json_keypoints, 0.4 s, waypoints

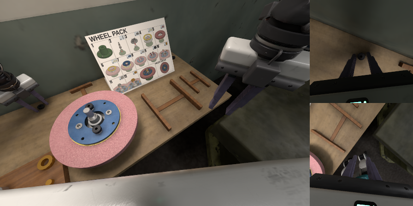R 300 -210 222, 0 0 -100, -54 -84 0, 35. L 513 542 18, 11 17 -98, 85 -53 0, 40. Base. Head -5 54. Camera 143 -7 481, 58 -6 -81, -9 -100 0
{"right": {"points": [299.8, -210.1, 341.5, 314.7, -186.9, 221.6, 285.0, -233.3, 221.5]}, "left": {"points": [499.9, 521.4, 135.4, 538.3, 525.9, 17.9, 487.7, 557.7, 17.8]}, "base": [0.0, 0.0, 0.000], "head": [-0.095, 0.943]}

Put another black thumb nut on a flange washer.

{"right": {"points": [300.0, -210.0, 341.4, 315.0, -186.8, 221.4, 285.2, -233.2, 221.4]}, "left": {"points": [499.0, 521.6, 135.2, 521.3, 536.6, 17.8, 504.4, 547.2, 17.6]}, "base": [-0.3, 0.0, 0.000], "head": [-0.096, 0.943]}
